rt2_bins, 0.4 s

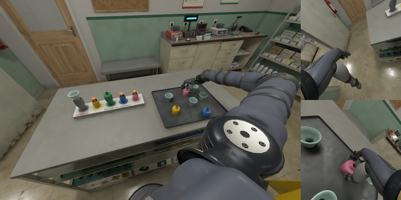R 417 -687 40, 0 0 -100, 97 -23 0, 44, tips 15 16 124, 24 75 125, 6 76 125, -9 40 66, -21 39 59. L 349 505 295, 0 0 -100, -100 0 0, 96, tips 15 12 123, 21 -106 124, 4 -106 125, -13 -107 122, -28 -104 102. Base. Head -41 45. Camera 112 -53 579, 54 -46 -70, -65 -76 0

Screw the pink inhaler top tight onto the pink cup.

0 128 129 129 128 128 128 181 129 136 127 127 125 127 128 126 127 128 128 126 129 128 126 128 128 128 128 128 128 0 128 128 128 128 128 128 128 128 128 128 128 128 128 128 128 128 128 128 128 128
